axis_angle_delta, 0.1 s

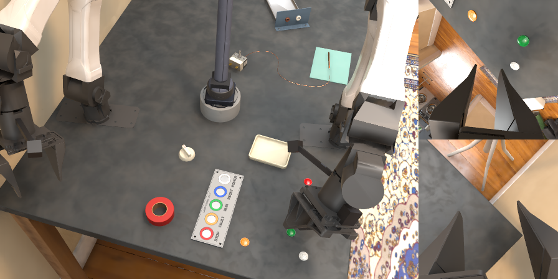R 341 -305 119, 41 8 -91, 71 -65 26, 75. L 341 177 79, 43 -35 -83, -27 83 -49, 31. Camera 717 66 796, -61 -8 -79, -13 99 0

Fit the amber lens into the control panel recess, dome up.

left position: 0.2 -2.2 -0.9; rotation: 0.46 -0.30 -0.84 15.0
